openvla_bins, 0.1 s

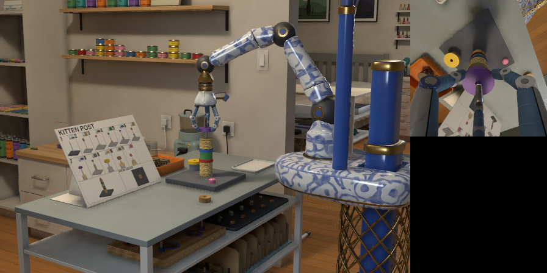R 3 -37 2295, 1 98 19, -13 19 -97, 50, tips 0 -33 147, 29 16 146, -28 16 146. Base. Camera 620, 0 -98 -19

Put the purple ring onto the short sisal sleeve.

128 133 129 128 128 128 63 128 128 128 129 127 128 128 128 128 128 128 128
